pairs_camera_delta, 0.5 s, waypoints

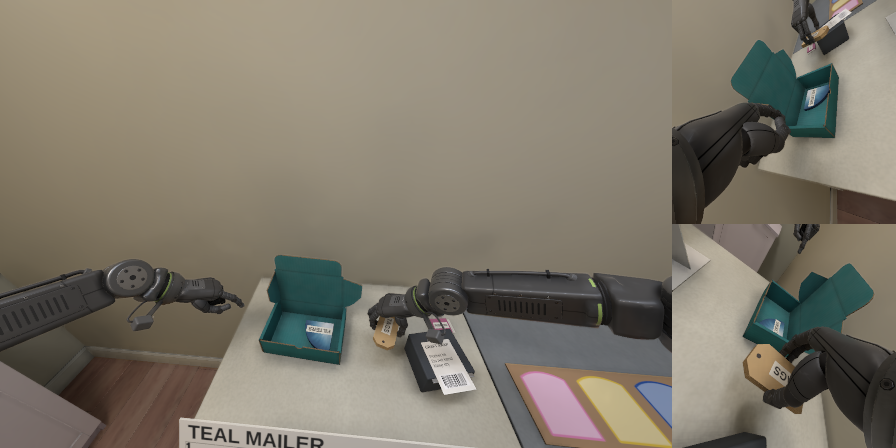R 126 260 558, 0 83 55, -91 -23 35, 47, tips 13 9 105, 20 68 105, 5 68 105, -9 35 47, -18 35 43. L -285 214 543, 6 81 58, -84 36 -40, 0, tips 27 -66 79, 24 -92 102, 5 -33 54, -8 -32 49, -18 -31 46. Base. Camera 1452, 0 -83 -55

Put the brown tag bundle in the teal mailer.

R: position x=-169 y=+10 z=+62 rotation rx=+0.2 ry=-6.5 rz=-4.2 grip=-14 thumb thumb_x=+1 thumb_y=+13 thumb_z=-1 index index_x=-1 index_y=-6 index_z=+0 middle middle_x=+0 middle_y=-8 middle_z=-2 ring ring_x=+0 ring_y=+0 ring_z=+0 little little_x=+0 little_y=+0 little_z=+0 | L: position x=-1 y=+0 z=+1 thumb thumb_x=+1 thumb_y=+0 thumb_z=+1 index index_x=+0 index_y=+0 index_z=+0 middle middle_x=+0 middle_y=+0 middle_z=+0 ring ring_x=+0 ring_y=+0 ring_z=+0 little little_x=+0 little_y=+0 little_z=+0 | base forward=+0 left=+0 turn_left=+0.0
